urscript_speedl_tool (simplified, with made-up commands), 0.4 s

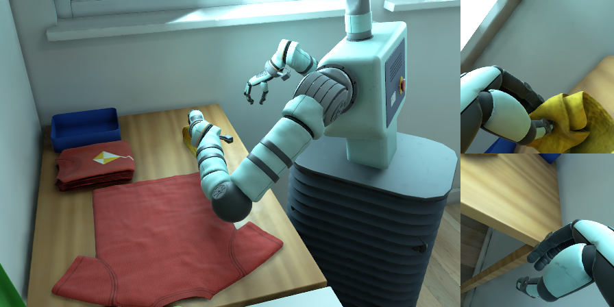R 91 691 1441, 0 100 0, -99 0 14, 19, tips 13 24 105, 18 56 105, 4 55 105. L -111 694 1255, -20 77 61, 24 64 -73, 5, tips 12 -30 103, 18 -48 105, 3 -48 105. Base. Camera 1536, 0 53 85, 100 0 0

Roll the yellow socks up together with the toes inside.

right: speedl(in_tool([0.000, 0.000, 0.000, 0.00, 0.00, 0.00]), a=5)
right: rq_move(194)
right: set_thumb([0.000, 0.000, 0.000])
right: set_index([0.000, 0.000, 0.000])
right: set_middle([0.000, 0.000, 0.000])
left: speedl(in_tool([0.008, 0.047, 0.004, 0.25, -0.10, -0.12]), a=5)
left: rq_move(255)
left: set_thumb([0.000, 0.000, 0.000])
left: set_index([0.000, 0.000, 0.000])
left: set_middle([0.000, 0.000, 0.000])
set_base([0.000, 0.000, 0.000])
